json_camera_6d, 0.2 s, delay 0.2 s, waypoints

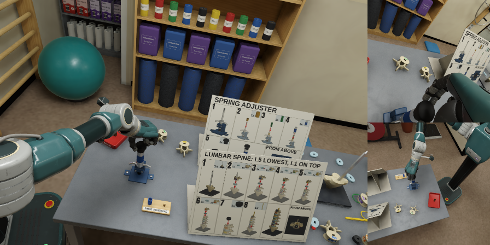R -145 75 874, -16 72 68, 71 -39 58, 33, tips 15 21 124, 24 69 125, 6 69 125, -10 40 66, -21 39 60. Base. Camera 846, 16 -72 -67
{"arm": {"position": [-0.145, 0.075, 0.874], "rotation": [-0.685, -0.576, 0.446, 0.711, -0.393, 0.583], "gripper": 0.033, "thumb": [0.015, 0.021, 0.124], "index": [0.024, 0.069, 0.125], "middle": [0.006, 0.069, 0.125], "ring": [-0.010, 0.040, 0.066], "little": [-0.021, 0.039, 0.060]}, "base": [0.000, 0.000, 0.000]}

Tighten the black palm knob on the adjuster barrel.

{"arm": {"position": [-0.146, 0.076, 0.874], "rotation": [-0.234, -0.697, 0.678, 0.959, -0.050, 0.280], "gripper": 0.013, "thumb": [0.020, 0.064, 0.107], "index": [0.022, 0.048, 0.118], "middle": [0.005, 0.050, 0.116], "ring": [-0.010, 0.040, 0.063], "little": [-0.021, 0.039, 0.057]}, "base": [0.000, 0.000, 0.000]}
